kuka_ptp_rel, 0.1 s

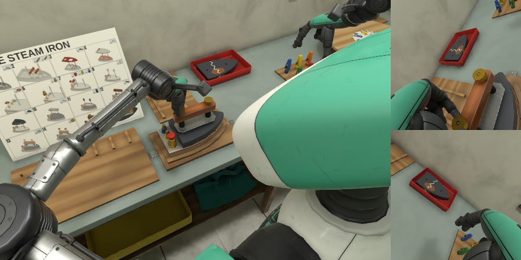R joints 99 112 -57 130 91 -80 32, 381 -419 242, 1 0 -100, 98 -20 1, 96, tips 15 -12 123, 24 106 124, 6 106 125, -10 40 66, -21 39 59. L joints 110 32 -89 105 81 -56 26, 518 -49 149, 3 -4 -100, -63 78 -5, 7, tips 16 -32 123, 15 -64 125, 7 -44 70, -10 -40 62, -21 -39 56. Torso joints 174. Base. Camera 73 240 655, 53 -40 -75, -63 -78 -2

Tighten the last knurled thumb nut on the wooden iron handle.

L: GRIP(0.0)
L: SET_middle({middle_x 0.0, middle_y 0.0, middle_z -1.0})
L: SET_ring({ring_x 0.0, ring_y 0.0, ring_z -1.6})
L: SET_little({little_x -0.6, little_y 0.6, little_z -1.4})
